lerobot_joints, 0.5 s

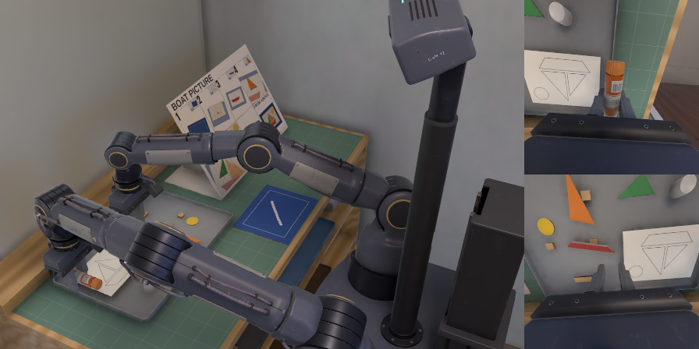R joints -25 75 -12 27 -7 86 22, 649 13 61, 0 0 -100, 0 100 0, 24. L joints 6 58 20 47 -37 81 13, 649 227 61, 0 0 -100, 0 100 0, 23. Torso joints 448. Base. Camera -156 877 1053, 37 -71 -60, -89 -45 -1
{"right_j1.pos": -24.7, "right_j2.pos": 75.0, "right_j3.pos": -11.8, "right_j4.pos": 26.7, "right_j5.pos": -7.4, "right_j6.pos": 85.7, "right_j7.pos": 21.9, "right_grip.pos": 22, "left_j1.pos": 6.5, "left_j2.pos": 58.1, "left_j3.pos": 20.1, "left_j4.pos": 47.1, "left_j5.pos": -37.4, "left_j6.pos": 80.6, "left_j7.pos": 12.6, "left_grip.pos": 21, "t1.pos": 448.2, "forward.pos": 0.0, "left.pos": 0.0, "turn_left.pos": 0.0}

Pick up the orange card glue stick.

{"right_j1.pos": -23.9, "right_j2.pos": 76.8, "right_j3.pos": -11.8, "right_j4.pos": 30.0, "right_j5.pos": -7.5, "right_j6.pos": 80.5, "right_j7.pos": 22.2, "right_grip.pos": 22, "left_j1.pos": 8.3, "left_j2.pos": 60.7, "left_j3.pos": 21.4, "left_j4.pos": 49.1, "left_j5.pos": -39.8, "left_j6.pos": 76.8, "left_j7.pos": 14.0, "left_grip.pos": 0, "t1.pos": 448.6, "forward.pos": 0.0, "left.pos": -0.1, "turn_left.pos": 0.0}
